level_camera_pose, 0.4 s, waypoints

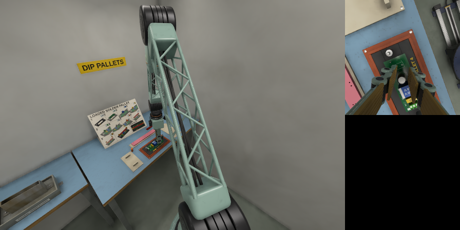R -118 754 739, 0 100 0, 32 0 -95, 28. Base. Camera 803, 0 56 83, 100 0 0
R470688435500600500532500405028 B500500500

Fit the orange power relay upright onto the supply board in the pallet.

R469681434502600500541499409028
